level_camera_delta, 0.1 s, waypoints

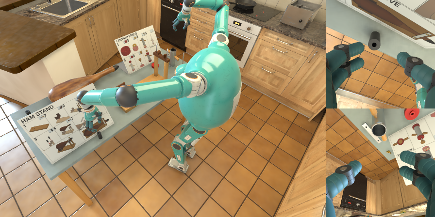R 153 610 1346, -13 91 39, -97 -2 -26, 52, tips 0 -35 145, 12 34 146, -12 34 146. L -354 891 639, 2 100 0, 33 -1 94, 44, tips 0 31 145, 12 -30 147, -12 -30 146. Base. Camera 1788, 3 75 66, 100 -5 0

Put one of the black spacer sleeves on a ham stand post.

R500500500501499499499t500500500i500500500m500500500 L500499501500500500500t500500500i500500500m500500500 B500500500
